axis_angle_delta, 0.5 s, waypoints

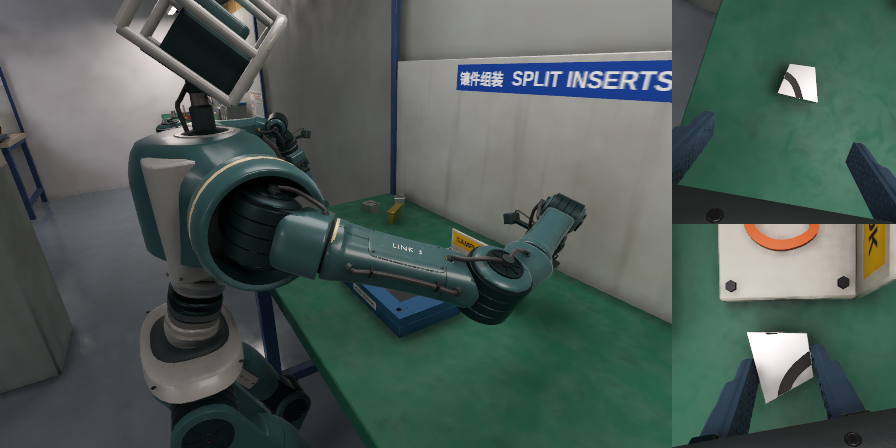R 578 -212 37, -7 33 -94, 98 20 -1, 44. L 365 433 152, 35 3 -94, 9 -100 0, 109. Base. Camera -63 -682 514, 40 83 -39, 89 -45 -5

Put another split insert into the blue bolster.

right position: -0.3 0.3 3.4; rotation: -0.01 0.02 -1.00 1.0; gripper: 3.4
left position: 0.0 0.0 0.0
base: 0.0 0.0 0.0
